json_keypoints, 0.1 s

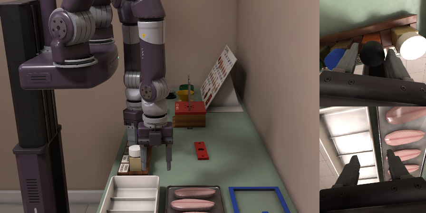R 297 -323 141, -1 1 -100, 100 2 -1, 58. L 221 -57 103, 0 1 -100, -43 -91 -1, 58. Base. Camera 356 -1360 649, -4 95 -31, 100 3 -3
{"right": {"points": [298.5, -323.8, 261.0, 258.3, -323.3, 141.4, 336.3, -322.0, 140.7]}, "left": {"points": [221.0, -58.2, 222.9, 204.3, -92.6, 102.6, 237.7, -21.7, 103.2]}, "base": [0.0, 0.0, 0.000]}

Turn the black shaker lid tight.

{"right": {"points": [298.5, -323.7, 261.1, 258.2, -323.1, 141.5, 336.2, -321.8, 140.7]}, "left": {"points": [221.6, -58.2, 227.2, 204.9, -92.7, 107.0, 238.2, -21.7, 107.5]}, "base": [0.0, -0.1, 0.000]}
